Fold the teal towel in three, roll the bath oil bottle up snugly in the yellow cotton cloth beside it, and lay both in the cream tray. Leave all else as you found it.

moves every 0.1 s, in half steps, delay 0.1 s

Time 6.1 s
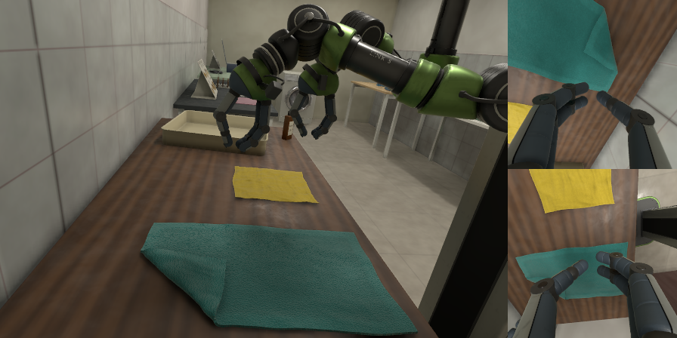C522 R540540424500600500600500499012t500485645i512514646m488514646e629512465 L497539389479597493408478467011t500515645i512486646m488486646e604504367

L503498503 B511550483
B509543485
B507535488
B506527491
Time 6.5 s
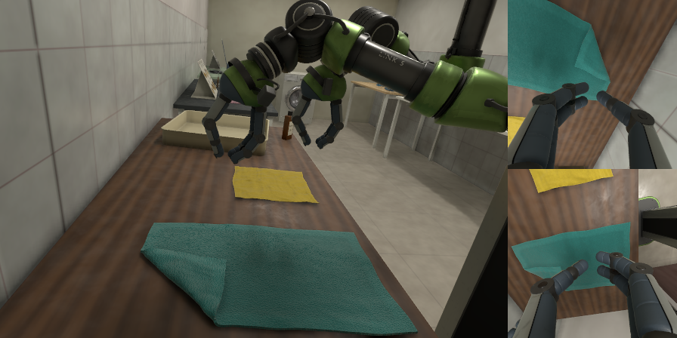C522 R539540411500600500600500495012t500485645i512514646m488514646e630512447 L495539377479598494407478471011t500515645i512486646m488486646e600504350

B504519494
B502509496
hold
hold
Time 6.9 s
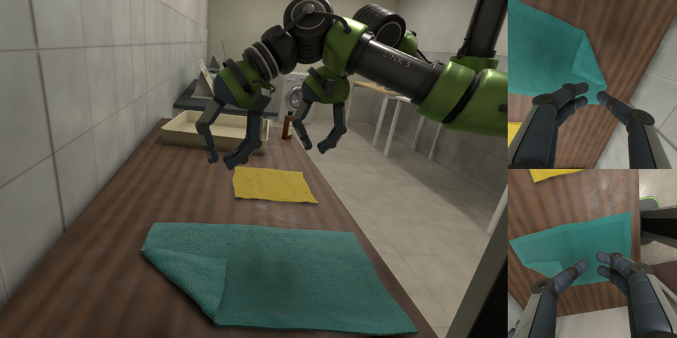C522 R539540406500600500600500493012t500485645i512514646m488514646e630512442 L493539373479598494406478472011t500515645i512486646m488486646e599504345

hold
hold
hold
hold
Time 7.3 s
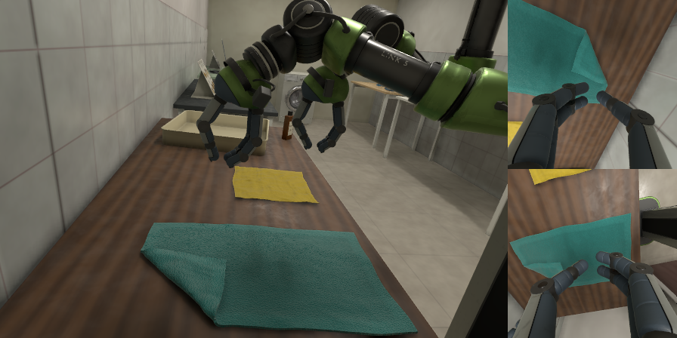C522 R539540408500600500600500493012t500485645i512514646m488514646e630512442 L494539374479597493406478473011t500515645i512486646m488486646e599504345

hold
hold
hold
hold
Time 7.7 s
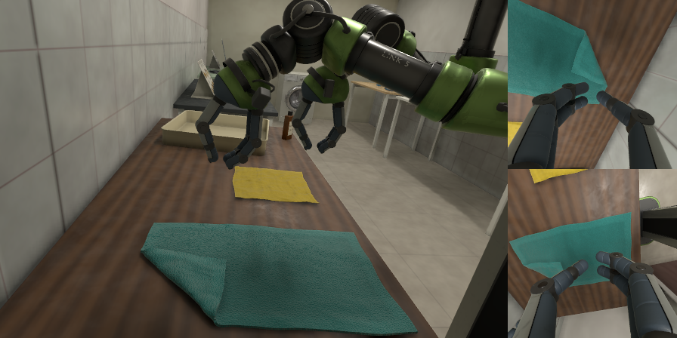C522 R539540407500600500600500493012t500485645i512514646m488514646e630512442 L494539373479597494406478472011t500515645i512486646m488486646e599504345

R502502499 L502502499
R502512499e497514499 L502512499e498512501
R501526497e497528499 L501526497e498528501
R502542499e497544499 L502540499e498542501
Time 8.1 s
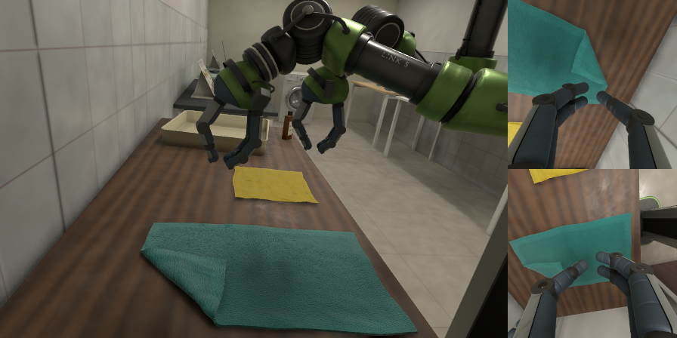C522 R539542407500600500600500493012t500485645i512514646m488514646e630514442 L494542374479597494406478472011t500515645i512486646m488486646e599506345

R502552499e500550500 L502552499e500550500
R502562499e503552501 L502560499e500552500
R502558499e500552500 L502558499e500552500
R502556499e500552500 L502556499e500552500
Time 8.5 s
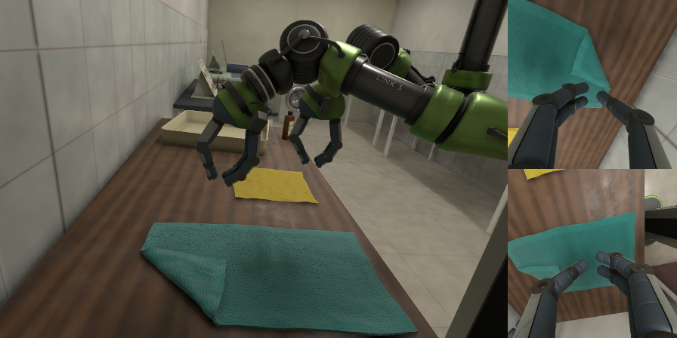C522 R539552407500600500600500493012t500485645i512514646m488514646e630523442 L493552374479597494406478472011t500515645i512486646m488486646e599515345

R502552499e500552500 L504552499e500552500
R504552499e500552500 L504552499e500552500
R504550499e497552499 L502550499e498550501
R502548499e497552499 L502548499e498550501
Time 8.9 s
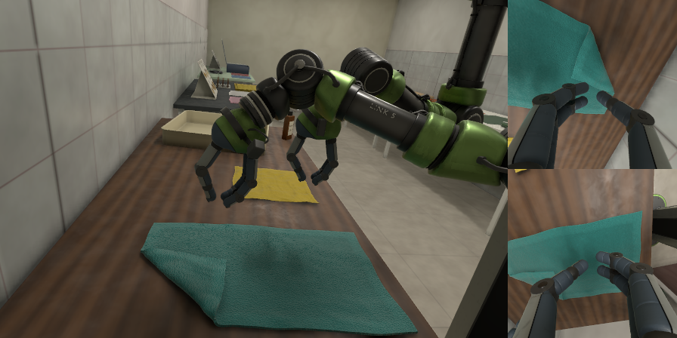C522 R539561407500600500600500493012t500485645i512514646m488514646e631532442 L494560374479597494406478472011t500515645i512486646m488486646e599524345

R502546499e497552499 L502546499e498550501
R502548499e497552499 L502548499e498550501
R502550499e497552499 L502550499e498550501
R502550499e497552499 L502548499e498550501
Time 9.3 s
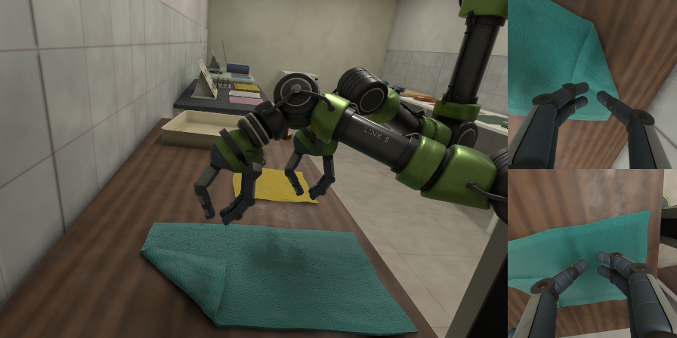C522 R539571407500600500600500493012t500485645i512514646m488514646e630541442 L494570374479597494406478472011t500515645i512486646m488486646e599533345

R502548499e497552499 L502546499e498550501
R502540499e495552497 L502540499e498550501
R502528499e495542497 L502528499e496540501
hold
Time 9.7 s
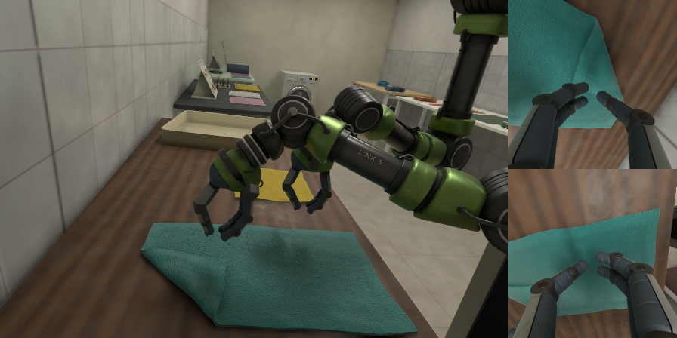C522 R539578407500600500600500493012t500485645i512514646m488514646e630550442 L494577374479597494406478472011t500515645i512486646m488486646e599542345

hold
hold
hold
R502502499 L502502499
R501510502 L501508502
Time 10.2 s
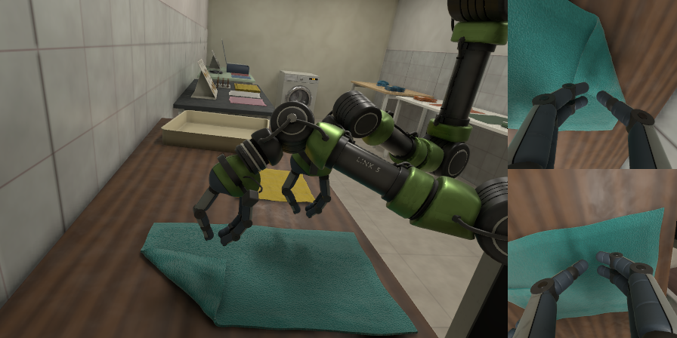C522 R539579407500600500600500493012t500485645i512514646m488514646e630551442 L494578374479597494406478472011t500515645i512486646m488486646e599543345

R502522506500502500500 L498518507500502500500
R502540512 L497532516500504500500
R501556516500504500500 L494546521500506500500
R499566517 L495552523
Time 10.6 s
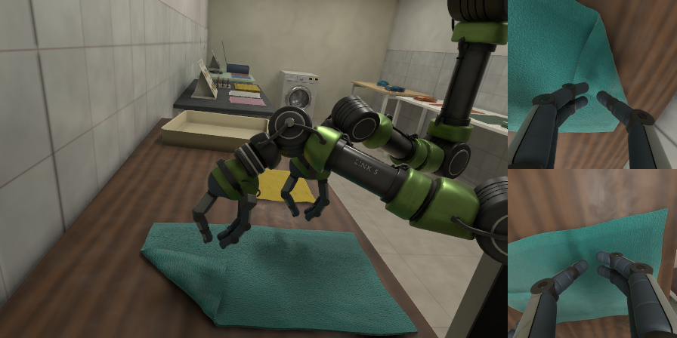C522 R539585409501600500600499492012t500485645i512514646m488514646e632550443 L493583376479598494406478474011t500515645i512486646m488486646e598543346

R501566516501504502500 L496552520501504502500
R501556510 L498544513501504502500
R502542506 L500536506
R501528502 L501524502
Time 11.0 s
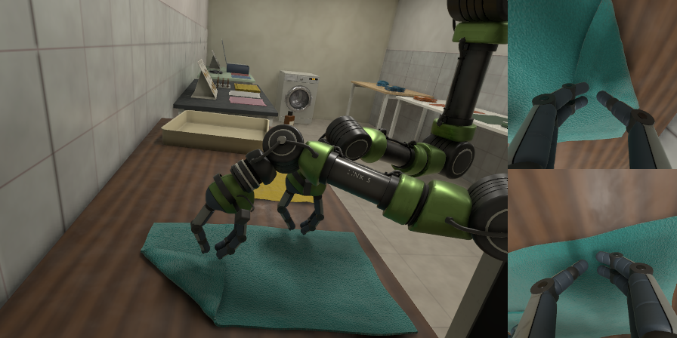C522 R539594411500600500600500491012t500485645i512514646m488514646e635550443 L492591379478597494406477476011t500515645i512486646m488486646e598542347

R502518499 L502516499
R502510499
hold
hold
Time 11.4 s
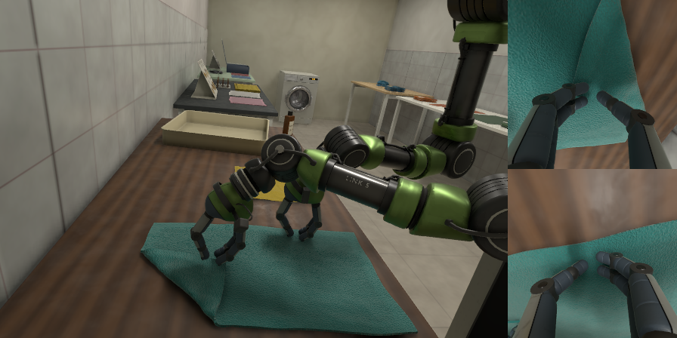C522 R539598411500600500600500490012t500485645i512514646m488514646e635550444 L492594379478597495405477477011t500515645i512486646m488486646e598542347

hold
Ri500501501
R501504497m500501501
hold
R501506497499502498500
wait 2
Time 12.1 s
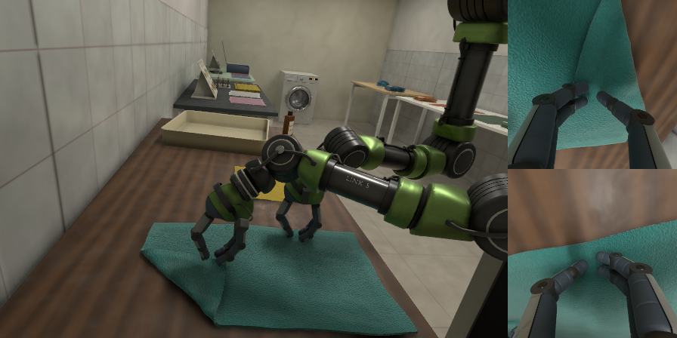C522 R538598411501600500599500490011t500485645i512513646m488514646e634550443 L492594379478597495405477477011t500515645i512486646m488486646e598542347

hold
L499500498
Ri500502501 L499504498
L499508498
L500510500
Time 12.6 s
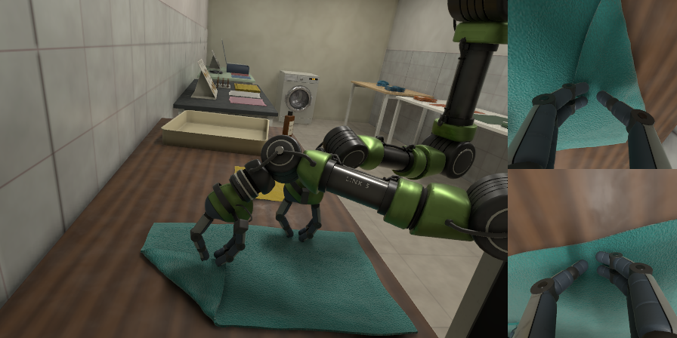C522 R538598411501600500599499490011t500485645i512513646m488514646e634550443 L492594379478597495405477477011t500515645i512486646m488486646e598542347

Rm500502501 L500510500
Rt500499501 L500510500
L502512499
L502512499
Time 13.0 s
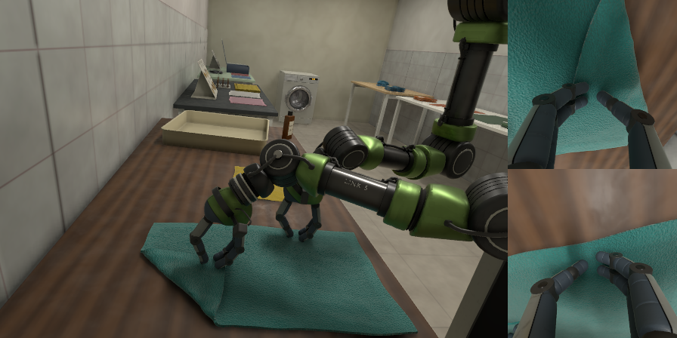C522 R538598411501600500599499490011t500485646i512513646m488514646e634550443 L491596379478597495405477477011t500515645i512487646m488486646e597542347

L501512497
R502500499t500499500i500503502 L502498499
Li500498501
Lm500498501
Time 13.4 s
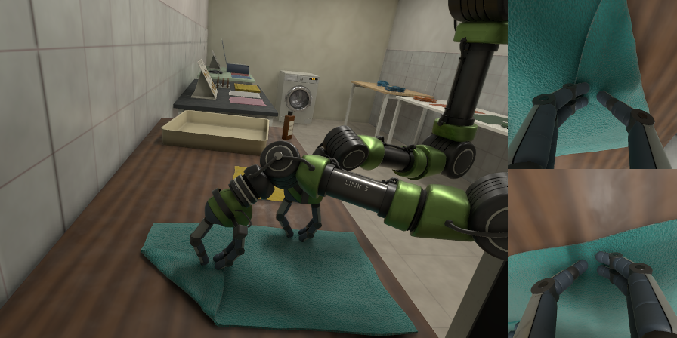C522 R538598411501600500599499490012t500485646i512513647m488514647e634550443 L491596379478597495405477477010t500515645i512487646m488487646e597542347

Rm500502501 Li500498501
Ri500503501 Li500498501
L502500499i500498501
L499500496m500498501
Rt500499500 L496500493i500497501
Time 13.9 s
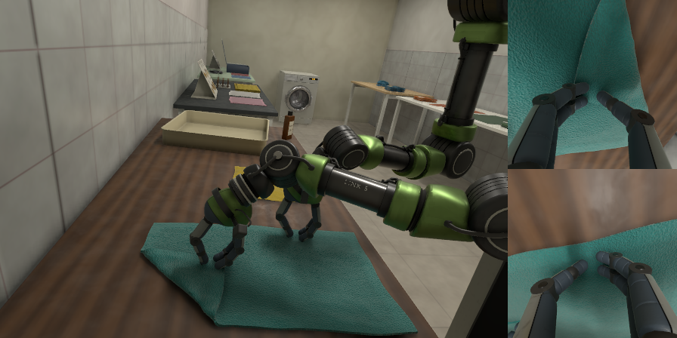C522 R538598411501600500599499490012t500485646i512514647m488514647e634550443 L491596379478597495405477477011t500515645i512487646m488486647e597542347

L489500487
L482500476
Ri500503500m500502500 L474500470
L471500467
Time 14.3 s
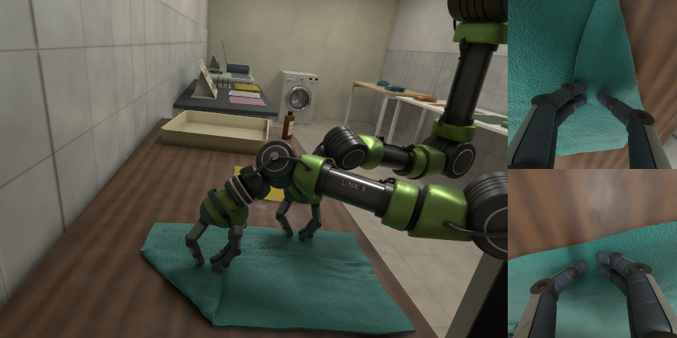C522 R538598411501600500599499490012t500485645i512514647m488514647e634550443 L488596375478597495405478477013t500515645i512484647m488485647e596541346

L468502466i500500501
R502500499 L469502468500500500500i500501500m500501499
Ri500503501 L468500466
L468502466i500502500
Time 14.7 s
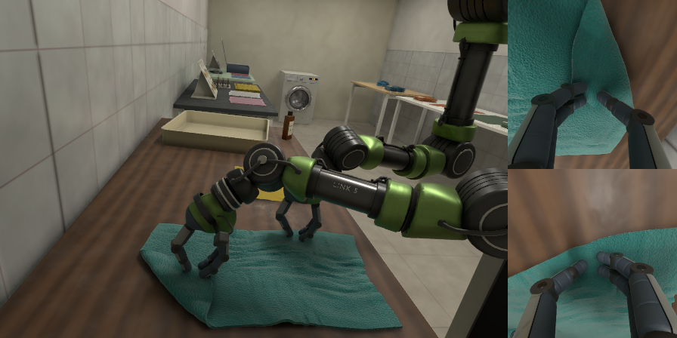C522 R538598411501600500599499490012t500485645i512514646m488514646e634550443 L483596371479598495405478476013t500515645i512484647m488485646e592540346

L468500466m500501500
Rm500502501 L468500466i500502500
L471500467
L471502467
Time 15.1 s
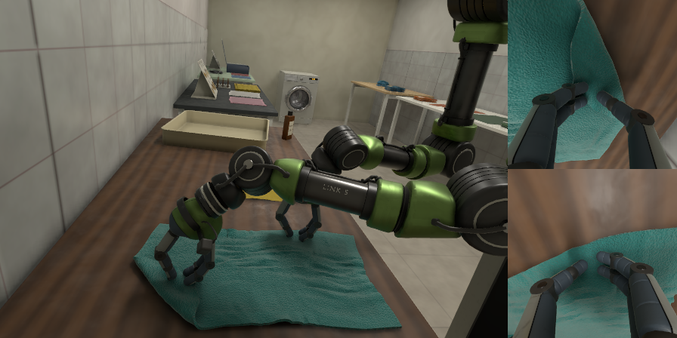C522 R538598411501600500599499490013t500485645i512514646m488514646e634550443 L477596364479598495405478476012t500515645i512486647m488486646e587538344

Ri500503502 L469500468
L468500466
L469500468
L469500468i500501499
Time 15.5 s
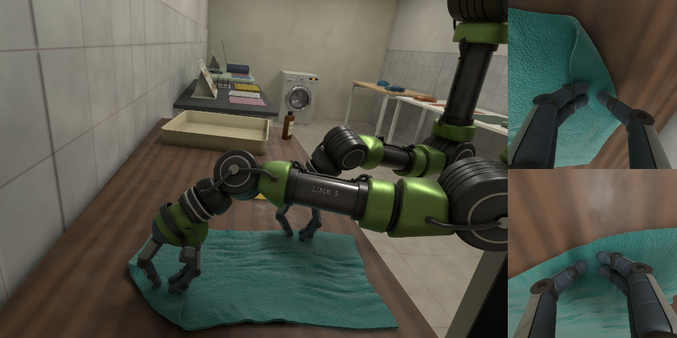C522 R538598411501600500599499490013t500485645i512514647m488514647e634550443 L471596359479598495405478476011t500515645i512486647m488486646e583535343

L471502467
Ri500502501 L469500468m500500501
L469500468
Rt500500501 L469498468i500499501
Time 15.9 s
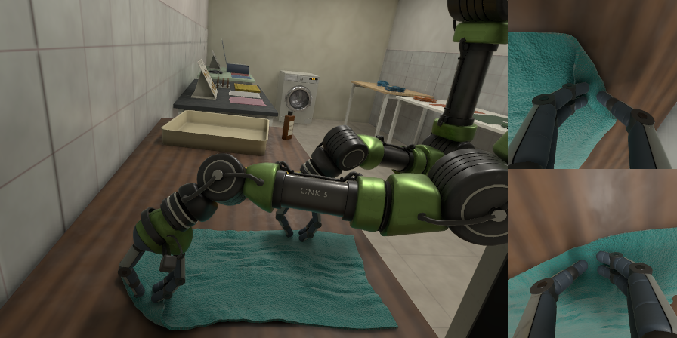C522 R538598411501600500599499490013t500485645i512514647m488514647e634550443 L466596354478598495405478476011t500515645i512487646m488486647e578532342

L469496468
Ri500502500 L468490466
L466478466
L465458463
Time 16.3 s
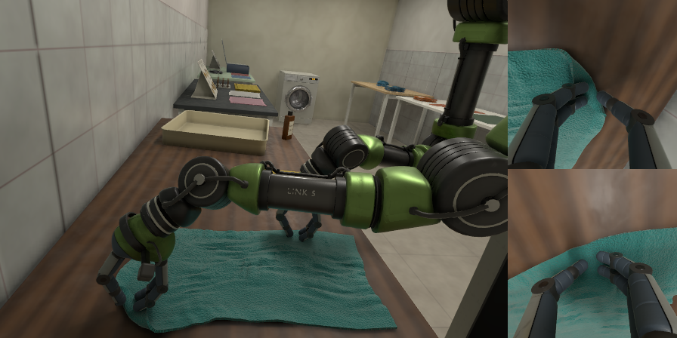C522 R538598411501600500599499490012t500485646i512514647m488514647e634550443 L460595348479598495405478476012t500515645i512486647m488486647e573528340

L466450466
Rt500500499 L473452473m500500499
L481466481
L492480488
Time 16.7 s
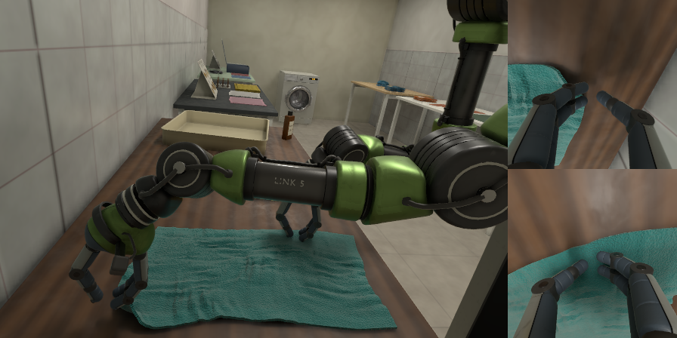C522 R538598411501600500599499490012t500485645i512515647m488514647e635550443 L455588343478597495405478476011t500515645i512486647m488486647e569525338

Rt500499500m500501501
L502496499
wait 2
Ri500501501m500501500
hold
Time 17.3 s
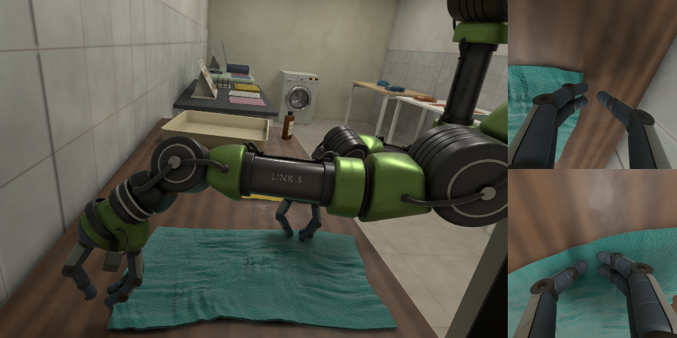C522 R538598411501600500599499490012t500485645i512514647m488514647e635550443 L454586343478597495405478477011t500515645i512486647m488486646e568525338

R502490499 L502494499
R502478499 L502486499
R502452499 L502474499
R499430498i500499500m500500499 L504462499
R502414499i500499499m500499500 L504454499
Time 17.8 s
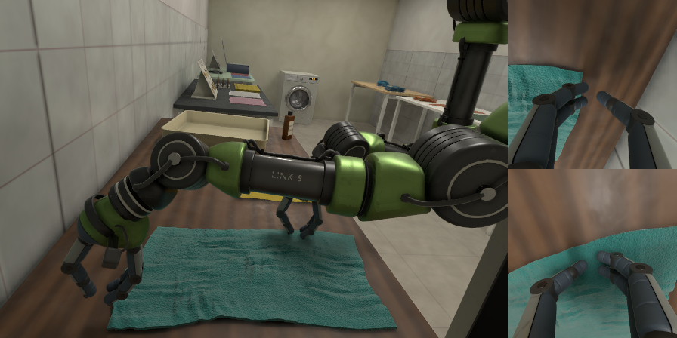C522 R538591411501600500599499490013t500484645i512515647m488515647e634550443 L454583343478597495405478476011t500515645i512486647m488486646e569525338

R502410499501500502500 L502452499
R502426499 L502460499
R502446499 L502472499
R502470499 L503484501
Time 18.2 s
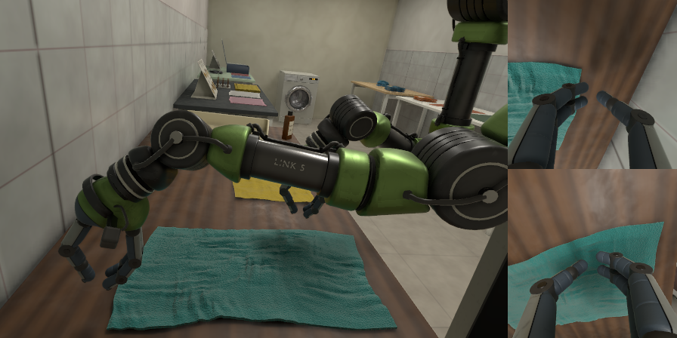C522 R538579411500600500599500490012t500484645i512514646m488514647e631551442 L454576342478597495405477477011t500515645i512486647m488486646e569525338

hold
hold
hold
R489500497t500497500i500504500m500504500 L504498501499500498500t500504500i500496499m500496500
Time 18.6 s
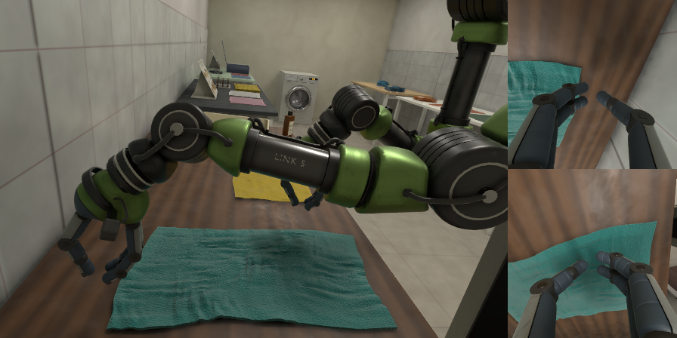C522 R538576411500600500599500490012t500484645i512514646m488514647e630551442 L454575343478597495405478476011t500515645i512486647m488486646e569525338

R471500494500498500500t500488500i500512500m500512500 L509500501t500512500i500488499m500488500
R442502489t500481500i500519500m500520500 L516502505501500496500t500520500i500480500m500480500
R417504484 L525504507502502493500
R397504480 L530504508503502489500t500510500
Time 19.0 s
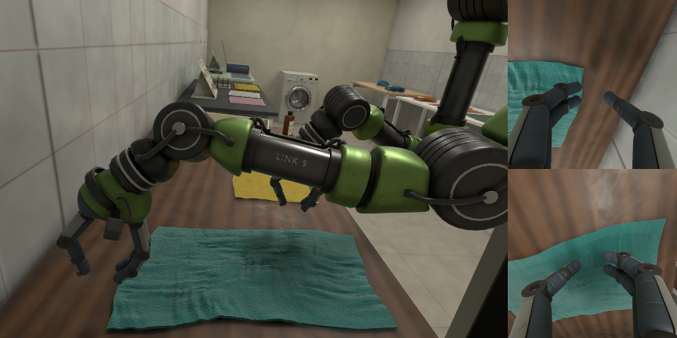C522 R530577409500600500600500491044t500468646i512529647m488530647e622551438 L456576343481598495405480477044t500532645i512470647m488470647e570526338

R388504476 L532506509503502489500i500496500m500496500
R381504474i500502500 L535506510503502489500
R381504474 L537506510503502489500
R380504477 L535504510503502489500
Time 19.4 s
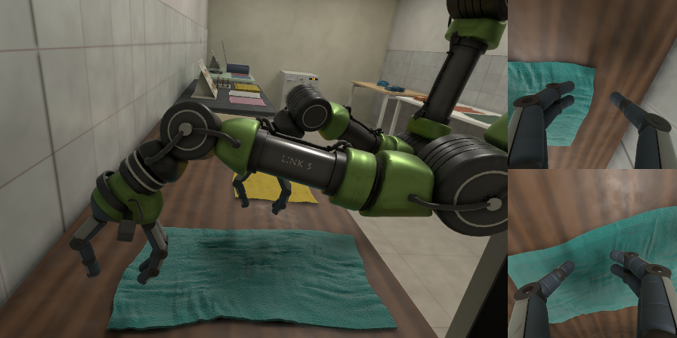C522 R506578404501600500600499490052t500465645i512534646m488534647e604548431 L463577345488599497403488478051t500535645i512466647m488466647e572528338

R382504476501498502500 L535504510503502489500
R379504475 L535506510503504489500
R381504474 L535506510503504489500
R386502477 L533504511503502489500
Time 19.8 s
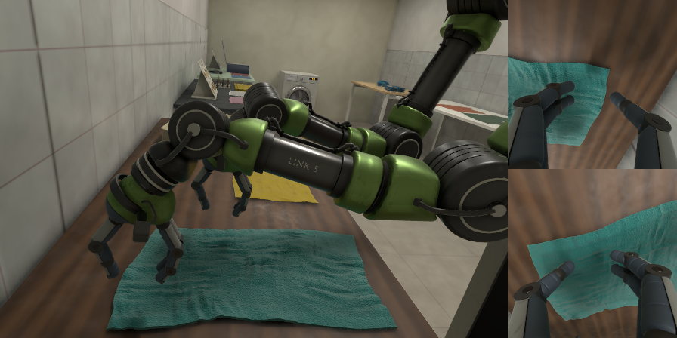C522 R487579401501600501600499491052t500465645i512534646m488534647e585541426 L468578347494600499402494479051t500535645i512466647m488466647e574530338

R397502480 L530504509501502489500
R419502483498498501500 L525504507501502491500
R446500488 L518502505
R473500494
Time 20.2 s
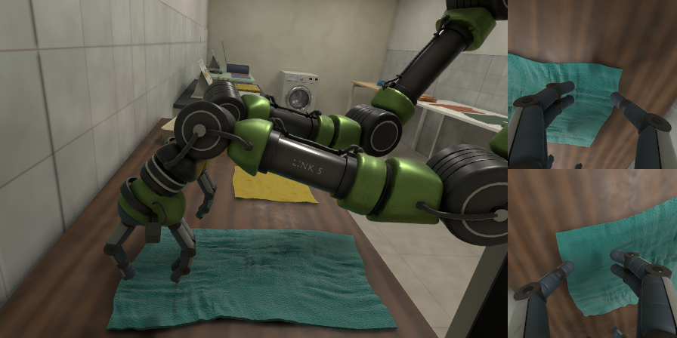C522 R471580397501600500600499492052t500465645i512534646m488534647e571532422 L472579348499600500402499481051t500535645i512466647m488466647e575531338

R491498499
hold
hold
hold
B499500500
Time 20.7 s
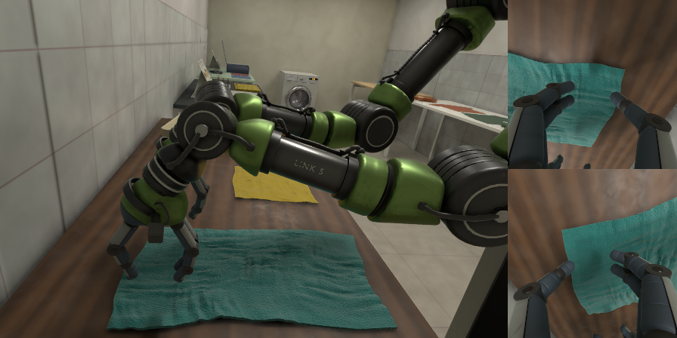C522 R470580397501600500600499492052t500465645i512534646m488534647e570531422 L473579349500600500402500481051t500535645i512466647m488466647e576531338

B491503497
B476507493
L508494499500500500500 B462510488
B455512487
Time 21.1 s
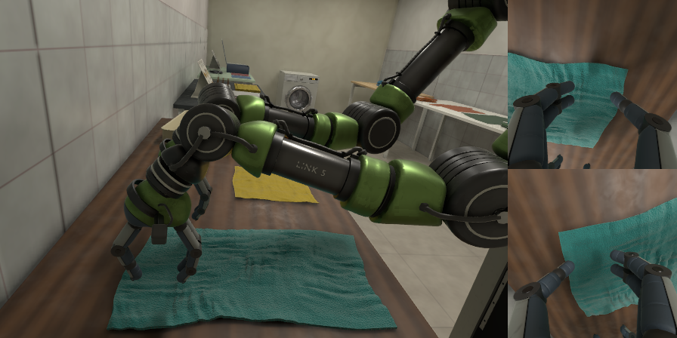C522 R478581399501600500600499490052t500465645i512534646m488534647e580532422 L480580350501600500402501482051t500535645i512466647m488466647e584531338

B458511488
B470508491
B487504496
hold
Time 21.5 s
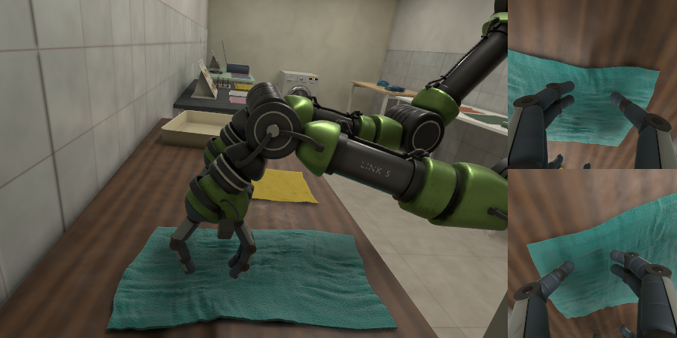C522 R496578400500600500599500488052t500465645i512534646m488534647e594531420 L496578352499600500401499485051t500535645i512466647m488466647e596530337

hold
hold
L511492500
hold
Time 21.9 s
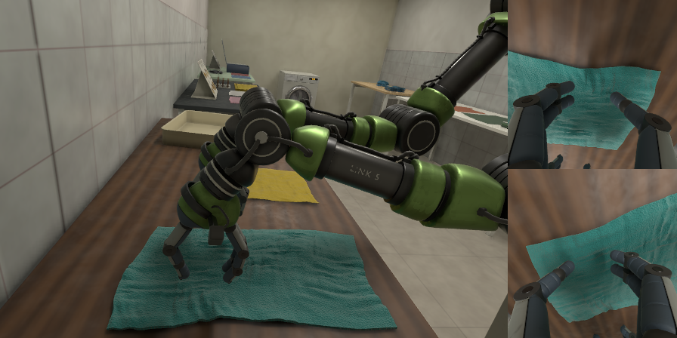C522 R491581401501600500599499488052t500465645i512534646m488534647e594531421 L491580352501600500401501485051t500535645i512466647m488466647e595531337

hold
hold
hold
hold
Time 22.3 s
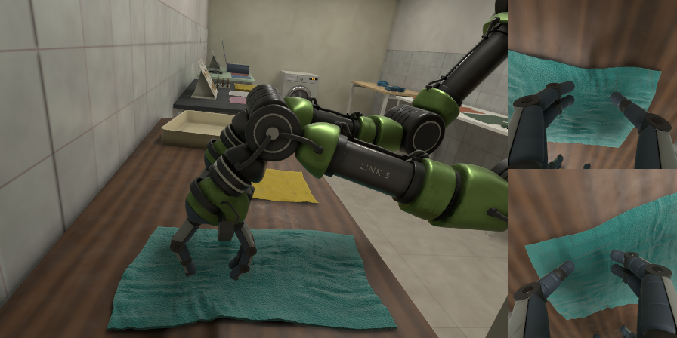C522 R493579400500600500599500488052t500465645i512534646m488534647e594531420 L494579352500600500401500485051t500535645i512466647m488466647e595531337

hold
hold
hold
R503506501 L501506502
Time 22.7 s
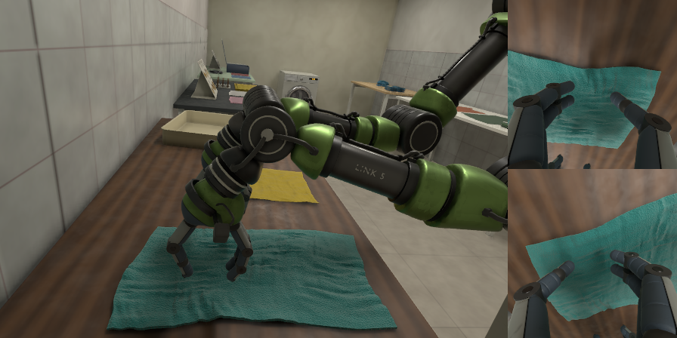C522 R493580401501600500599499488052t500465645i512534646m488534647e594531421 L493579352500600500401500485051t500535645i512466647m488466647e596531337

R501518504 L497520503
R500538506500502500500 L493540505500502500500
R503554509 L491556505
R503564509501504502500 L492564507
